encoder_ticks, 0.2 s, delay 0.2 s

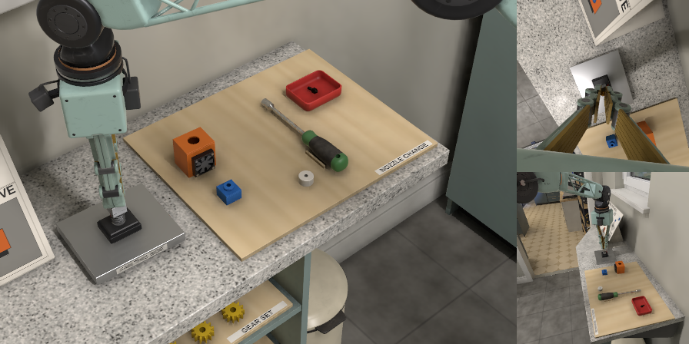R joints 49 63 47 0 70 162, 727 -793 105, 0 1 -100, -51 -86 -1, 9. Torso joints 146. Base. Camera 1123 78 1053, -44 -56 -70, -78 62 -1
2603,2769,2584,2051,2843,3888,9,146,0,0,2048

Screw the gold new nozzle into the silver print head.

2603,2768,2585,2048,2842,3912,0,146,0,0,2048
